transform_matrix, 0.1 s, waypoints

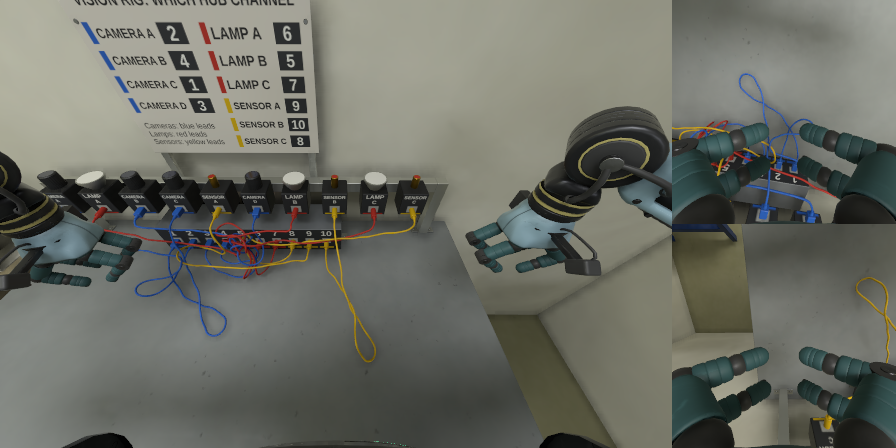R 353 -288 235, 0 1 -100, 0 100 1, 25, tips 19 -21 109, 19 21 109, -19 21 109, -19 -20 109. L 339 401 219, -1 -1 -100, -20 98 -1, 25, tips 19 21 109, 19 -21 109, -19 -21 109, -19 21 109. Base. Head 0 47. Camera 132 0 573, 68 0 -73, 0 -100 0
right matrix: -1.000 0.001 -0.002 0.353 0.001 1.000 0.007 -0.288 0.002 0.007 -1.000 0.235; gripper: 0.025; thumb: 0.019 -0.021 0.109; index: 0.019 0.021 0.109; middle: -0.019 0.021 0.109; ring: -0.019 -0.020 0.109
left matrix: -0.979 -0.202 -0.007 0.339 -0.202 0.979 -0.013 0.401 0.009 -0.011 -1.000 0.219; gripper: 0.025; thumb: 0.019 0.021 0.109; index: 0.019 -0.021 0.109; middle: -0.019 -0.021 0.109; ring: -0.019 0.021 0.109
base: 0.000 0.000 0.000
head: 0.000 0.815

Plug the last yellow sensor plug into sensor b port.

right matrix: -1.000 0.001 -0.002 0.353 0.001 1.000 0.005 -0.288 0.002 0.005 -1.000 0.235; ring: -0.019 -0.021 0.109
left matrix: -0.941 -0.338 -0.008 0.335 -0.338 0.941 -0.006 0.454 0.010 -0.002 -1.000 0.215; thumb: 0.019 0.022 0.109
head: 0.005 0.814
